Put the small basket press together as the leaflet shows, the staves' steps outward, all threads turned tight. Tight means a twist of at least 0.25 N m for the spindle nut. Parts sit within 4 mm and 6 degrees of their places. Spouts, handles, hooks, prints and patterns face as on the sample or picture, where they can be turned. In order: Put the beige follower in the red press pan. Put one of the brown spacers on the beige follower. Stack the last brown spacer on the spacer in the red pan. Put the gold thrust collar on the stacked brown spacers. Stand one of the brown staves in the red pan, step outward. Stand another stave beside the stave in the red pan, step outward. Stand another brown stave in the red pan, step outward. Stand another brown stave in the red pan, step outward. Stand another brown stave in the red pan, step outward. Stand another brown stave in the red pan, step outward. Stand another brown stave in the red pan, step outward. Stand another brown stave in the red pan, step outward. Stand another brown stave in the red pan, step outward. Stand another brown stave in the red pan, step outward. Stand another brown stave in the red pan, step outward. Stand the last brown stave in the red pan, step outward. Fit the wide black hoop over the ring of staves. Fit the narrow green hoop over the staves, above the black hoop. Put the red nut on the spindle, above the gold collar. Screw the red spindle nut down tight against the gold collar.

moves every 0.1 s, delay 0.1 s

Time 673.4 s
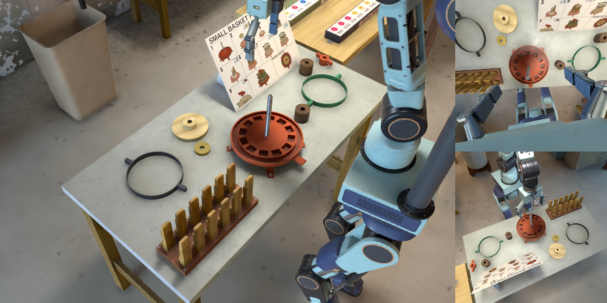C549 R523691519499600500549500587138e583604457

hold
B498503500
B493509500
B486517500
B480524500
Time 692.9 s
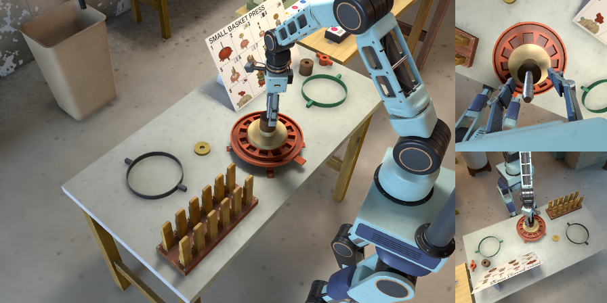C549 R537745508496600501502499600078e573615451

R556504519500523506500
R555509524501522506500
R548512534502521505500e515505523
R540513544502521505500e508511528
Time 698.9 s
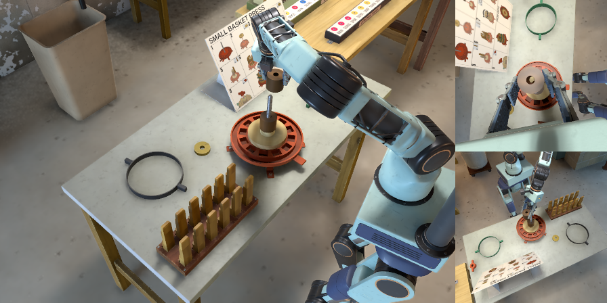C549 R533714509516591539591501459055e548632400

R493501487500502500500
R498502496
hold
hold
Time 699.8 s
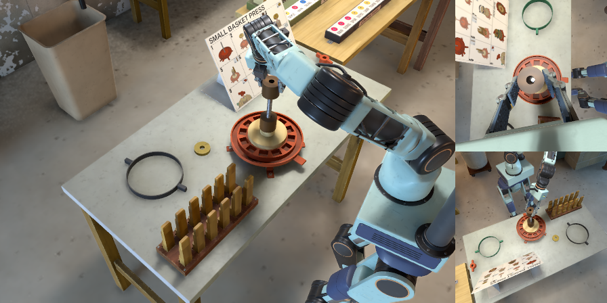C549 R531717506517591539590501457055e546634398

R500526500
R500535500
R500538500
R500536500e489514504
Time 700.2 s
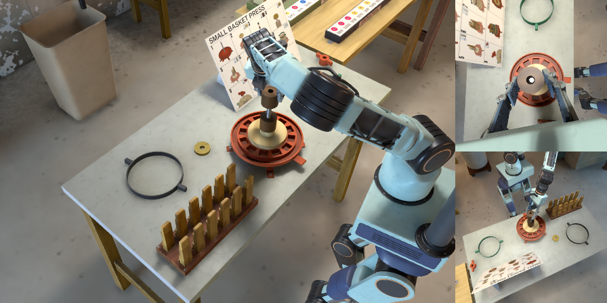C549 R531730506518591538590500457055e542638400

R500527500e491512503
R500517500
R500508499
R500502499
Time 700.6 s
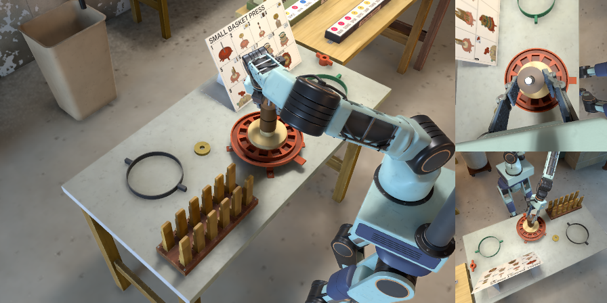C549 R531741506517591538590501457055e539642401

hold
hold
R500501500500500500523
hold
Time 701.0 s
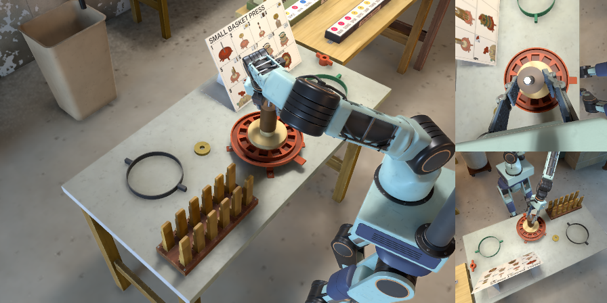C549 R531741506517591538590501457057e539642401

R500500500
hold
hold
hold
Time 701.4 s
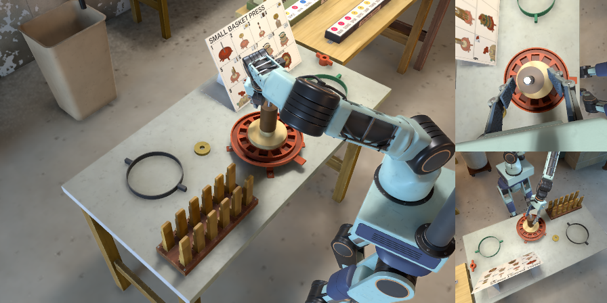C549 R531741506517591538590501457078e539642401

R500498500
R500490500
R499481499500499500500
R495479493498494501500
R489482486496488501500
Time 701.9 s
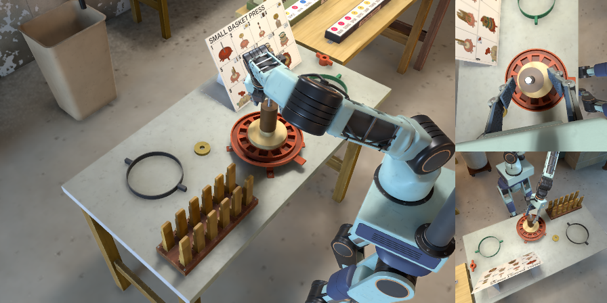C549 R530735505516591538591501459078e543638400

R481492474494483501500
R473504466493480502500
R463515470493478502500
R455521482493478501500e496500514
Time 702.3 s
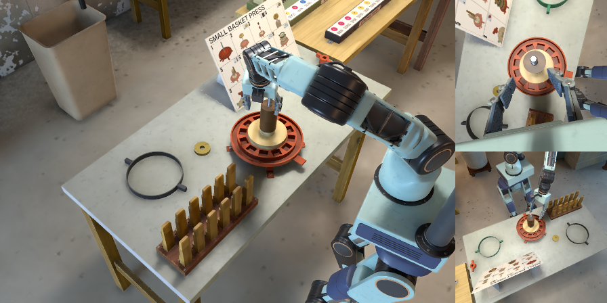C549 R521734493505594533599501484078e550629399

R447525498492475500500e484509531
R443527509490472499500e478515547
R444528519490472499500e476523554
R447531522491474499500
